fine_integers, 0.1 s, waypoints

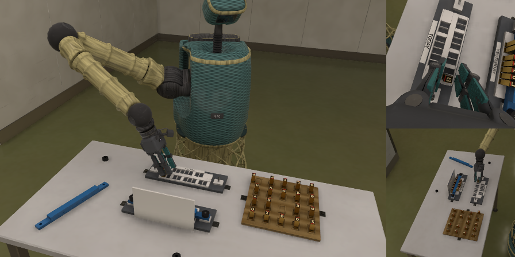R 560 -226 937, 14 41 -90, 95 -32 0, 31. Base. Camera 1622 -180 1703, -87 4 -49, 3 100 2
56024,-22574,93739,-23032,-16533,-5246,3095,0,0,0

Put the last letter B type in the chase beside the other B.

56284,-21845,97422,-22933,-16697,-5196,3095,13,0,7
